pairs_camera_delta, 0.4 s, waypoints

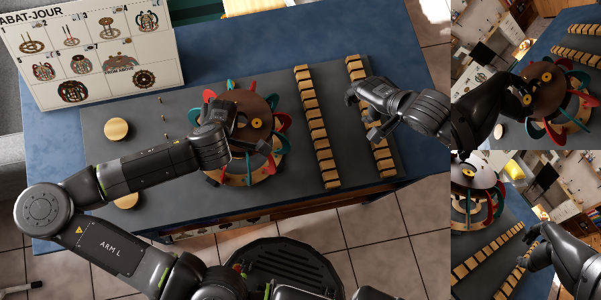R 316 -96 1014, 1 27 96, -53 -82 23, 36, tips 15 22 124, 23 72 125, 6 72 125, -10 40 66, -21 39 60. L 3 -51 1007, 2 27 96, -14 95 -27, 28, tips 15 -25 124, 24 -68 125, 6 -68 125, -10 -41 66, -22 -40 58. Base. Camera 1165, -1 -27 -96

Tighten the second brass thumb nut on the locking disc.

R: position x=+0 y=+0 z=+1 grip=+1 thumb thumb_x=+0 thumb_y=+0 thumb_z=+1 index index_x=+0 index_y=+0 index_z=+1 middle middle_x=+0 middle_y=+1 middle_z=+0 ring ring_x=+0 ring_y=+0 ring_z=+0 little little_x=+0 little_y=+0 little_z=+0 | L: position x=+0 y=-1 z=+2 rotation rx=-0.8 ry=-13.6 rz=-48.1 thumb thumb_x=+0 thumb_y=+0 thumb_z=+0 index index_x=+0 index_y=+0 index_z=+0 middle middle_x=+0 middle_y=+0 middle_z=+0 ring ring_x=+0 ring_y=+0 ring_z=+1 little little_x=+0 little_y=+1 little_z=+1 | base forward=+0 left=+0 turn_left=+0.0
